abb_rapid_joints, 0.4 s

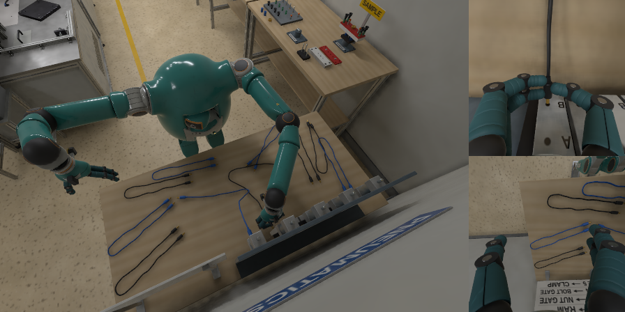R joints -12 99 58 108 110 -114 -64, 315 -464 255, 0 0 -100, 0 100 0, 126, tips 0 -75 146, 12 74 147, -12 74 147. L joints 104 35 -85 56 90 -73 -48, 661 100 34, 18 -1 -98, 4 100 0, 6, tips 0 14 129, 12 -8 130, -12 -10 130. Torso joints 445. Base. Camera 752 -124 974, -42 20 -88, 40 92 2
T_ROB_R: MoveAbsJ [-11.7,99.3,58.3,108.3,109.8,-114.2,-63.7], vmax, fine, tool0;
T_ROB_R: g_MoveTo 126.1;
T_ROB_R: Set_thumb [0.0,-74.9,145.6];
T_ROB_R: Set_index [11.5,73.6,146.7];
T_ROB_R: Set_middle [-11.5,73.6,146.7];
T_ROB_L: MoveAbsJ [103.7,34.9,-84.6,56.0,90.4,-73.0,-48.1], vmax, fine, tool0;
T_ROB_L: g_MoveTo 5.7;
T_ROB_L: Set_thumb [0.0,13.8,129.2];
T_ROB_L: Set_index [11.5,-8.2,129.6];
T_ROB_L: Set_middle [-11.5,-9.8,130.4];
Set_torso [445.4];
Set_base [0.0,0.0,0.0];

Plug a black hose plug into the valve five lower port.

T_ROB_L: MoveAbsJ [103.6,33.8,-84.3,53.1,90.7,-73.1,-50.4], vmax, fine, tool0;
T_ROB_L: g_MoveTo 0.0;
T_ROB_L: Set_thumb [0.0,-0.5,119.2];
T_ROB_L: Set_index [11.5,1.7,123.3];
T_ROB_L: Set_middle [-11.5,2.0,123.1];
Set_base [0.1,0.0,0.0];
